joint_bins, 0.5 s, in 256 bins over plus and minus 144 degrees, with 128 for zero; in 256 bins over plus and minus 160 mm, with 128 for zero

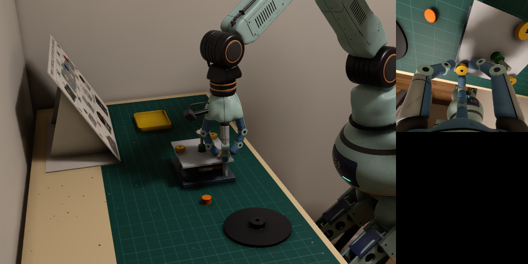R joints -24 23 88 -5 60 130, 467 210 78, -1 -1 -100, -23 -97 1, 30, tips 0 -23 147, 20 11 147, -20 12 146. Torso joints 187. Base. Camera 779 1306 621, -20 -90 -40, -97 23 -3

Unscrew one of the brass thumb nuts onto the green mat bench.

128 128 128 128 128 157 10 128 139 125 117 122 124 137 123 124 128 128 128 128
